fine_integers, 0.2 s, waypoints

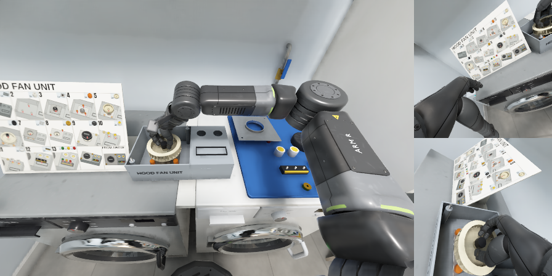R 525 -19 85, 0 0 -100, 78 63 0, 28, tips 15 25 124, 24 68 125, 6 69 126, -10 40 66, -22 39 59. L 331 422 204, 0 0 -100, -100 9 0, 96, tips 15 12 123, 21 -106 124, 4 -106 125, -13 -107 122, -28 -104 102. Base. Head -20 35. Camera 142 -28 444, 69 -28 -67, -34 -94 5
52531,-1930,8534,13491,28351,23,2835,1506,2508,12435,2402,6798,12546,629,6886,12559,-987,4012,6593,-2158,3927,5941,33145,42185,20389,21173,-23197,18,9600,1506,1200,12308,2108,-10565,12424,399,-10618,12530,-1252,-10691,12154,-2813,-10437,10222,0,0,0,-3503,6103

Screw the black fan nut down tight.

52545,-1912,8502,13438,28381,9,1865,1506,3007,12435,2402,6301,12546,629,6286,12559,-1015,4023,6639,-2126,3930,5985,33168,42177,20388,21175,-23207,16,9600,1506,1200,12308,2108,-10564,12424,399,-10618,12530,-1252,-10691,12154,-2813,-10437,10222,-2,-5,0,-3498,6103
